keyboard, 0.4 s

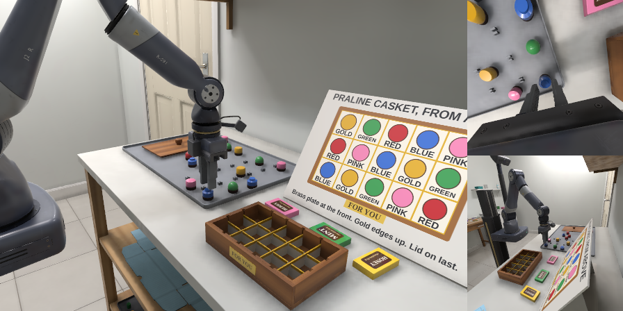R -62 340 748, 0 100 0, 55 0 -83, 28. Base. Camera 393, 0 34 94, 100 -1 0

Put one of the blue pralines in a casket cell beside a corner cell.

> f14 w1 x3
